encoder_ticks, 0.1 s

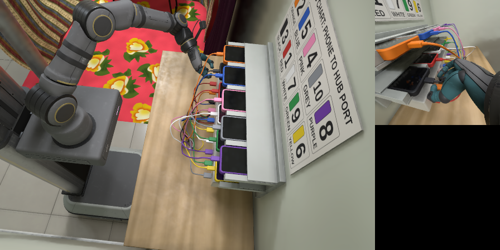R joints -61 50 -16 76 129 -75 8, 524 266 150, 81 -6 -58, -8 -100 -2, 14, tips 14 21 90, 14 58 91, 5 37 61. Torso joints 528. Base. Camera 459 -325 832, -1 46 -89, 99 10 4
1351,2612,1864,2909,3512,1200,2135,14,14,21,90,14,58,91,5,37,61,528,0,0,2048

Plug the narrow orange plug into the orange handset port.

1349,2603,1864,2914,3512,1196,2133,14,14,20,90,14,58,92,5,37,63,528,0,0,2048
